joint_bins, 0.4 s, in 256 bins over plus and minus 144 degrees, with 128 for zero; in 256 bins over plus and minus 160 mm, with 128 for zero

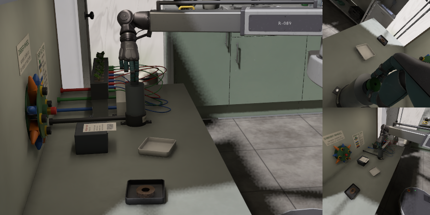R joints 21 89 326 36 -101 -106, 791 -174 994, 0 0 -100, 3 100 0, 25, tips 15 27 122, 24 68 124, 6 67 123, -8 31 77, -18 32 70. Torso joints 705. Camera 906 1580 1486, -12 -94 -33, -99 13 -2

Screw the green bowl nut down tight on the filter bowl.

129 128 94 129 140 144 23 128 133 125 128 124 127 128 125 127 128 127 125 129 127 124 128
